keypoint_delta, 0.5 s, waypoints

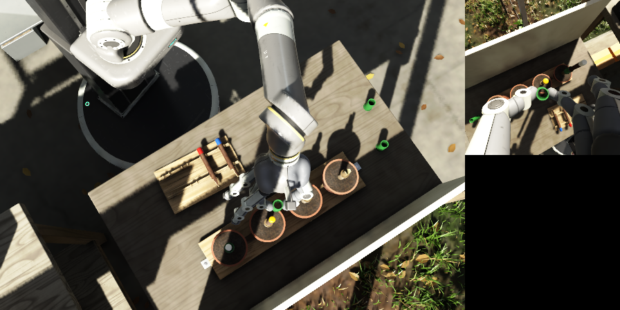R 94 1096 105, 0 90 -44, -100 -3 -6, 15, tips 0 -21 175, 30 94 177, 0 18 178, -30 108 170. Base. Camera 1443, -1 98 19, 100 1 0

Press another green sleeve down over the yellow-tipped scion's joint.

R497502476474496493504497499t500531483i500500500m500452469r500500500 B500500500
